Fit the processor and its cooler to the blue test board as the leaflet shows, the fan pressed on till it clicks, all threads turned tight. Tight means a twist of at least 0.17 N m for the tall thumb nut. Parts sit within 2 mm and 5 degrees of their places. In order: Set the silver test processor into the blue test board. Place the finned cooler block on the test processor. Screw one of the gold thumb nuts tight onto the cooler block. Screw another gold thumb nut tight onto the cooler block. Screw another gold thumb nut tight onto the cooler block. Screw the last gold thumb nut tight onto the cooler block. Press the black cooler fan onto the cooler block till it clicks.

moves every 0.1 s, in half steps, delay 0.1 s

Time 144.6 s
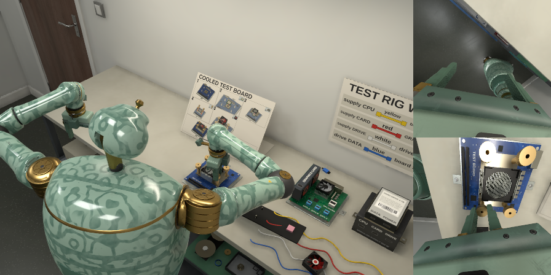C541 R506768506500600501537499593022e555724454 L375736527500600500596500473110e315698490

R500502500500594500500
R500502500500612500500
R500502500500612500500
R502502500500614500500
R502502500500614500500
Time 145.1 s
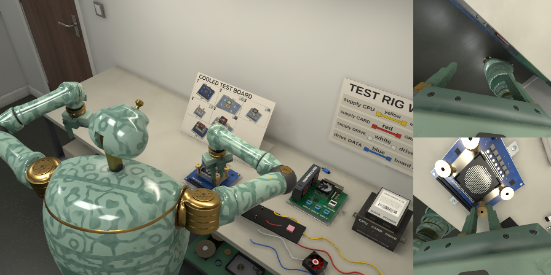C541 R506768505500600501598500522022e557717454 L375736527500600500596500473110e315698490

R502502500500612500500
R502502500500614500500
R502502500500614500500
R502502500500614500500
R502502500500612500500
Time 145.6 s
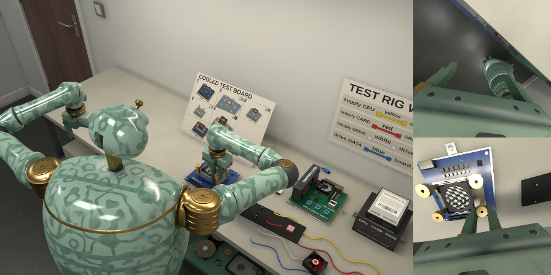C541 R505768505500600501567501426022e558711455 L375736527500600500596500473110e315698490

R502502500500612500500
R502502500500614500500
R502500500500614500500
R504500499500614500500
R502500499500614500500
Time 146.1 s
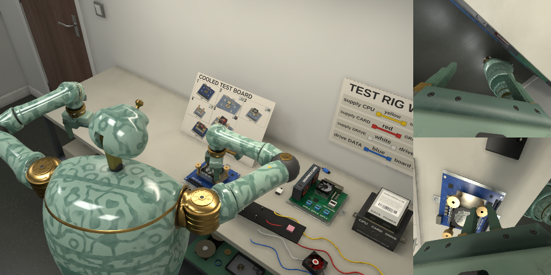C541 R505768506500600501468501405022e558705456 L375737527500600500596500473110e315698490

R502500499500612500500
R502500499500612500500
R502500499500612500500
R502500499500614500500
R502500499500614500500
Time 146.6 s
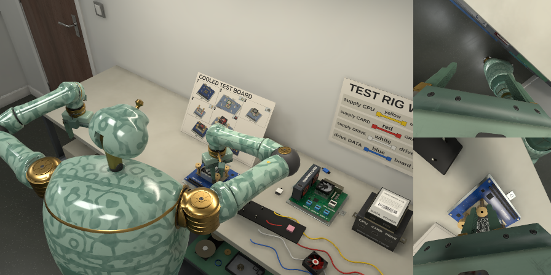C541 R505768506500600501402500482022e557700456 L375736527500600500596500473110e315698490

R502500499500612500500
R502500499500612500500
R502500499500612500500
R502500499500612500500
R502500499500606500500
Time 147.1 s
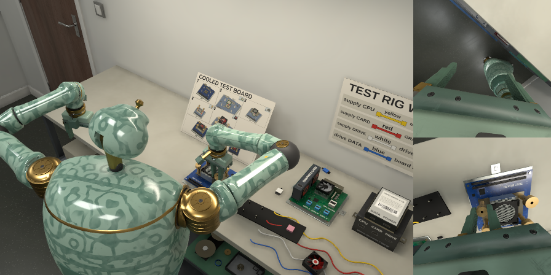C541 R506768506500600500436500577022e556693457 L375736527500600500596500473110e315698490

R502500499500566500500
hold
hold
R500500500502500500500
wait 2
R500500500500500500510
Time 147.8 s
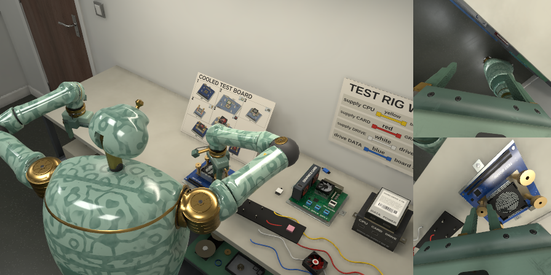C541 R506768506500600501461499592022e555692457 L375736527500600500596500473110e315698490

hold
hold
hold
R500498498502492500500
R500498498500452500500
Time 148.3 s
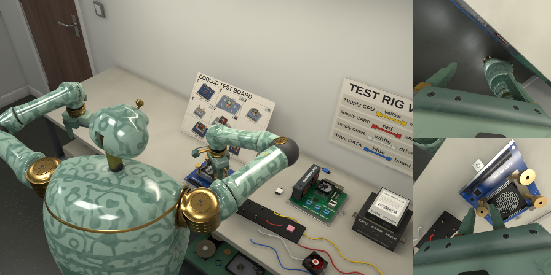C541 R506768506500600501460499592032e555692457 L375736527500600500596500473110e315698490

R500500498500410500500
R500500500500392500500
R500500500500388500500
R500500498500388500500
R500500498500388500500
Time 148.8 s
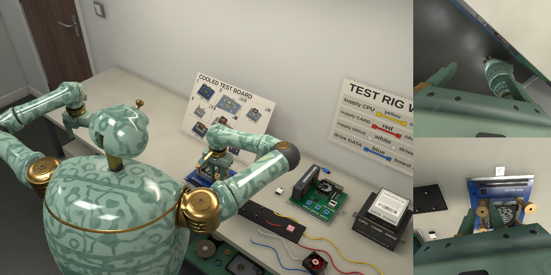C541 R506768506499600501404499529032e557698456 L375736527500600500596500473110e315698490

R500500500500388498500
R500500500500388498500
R499500498500388500500
R499498498500388500500
R500498500500388500500
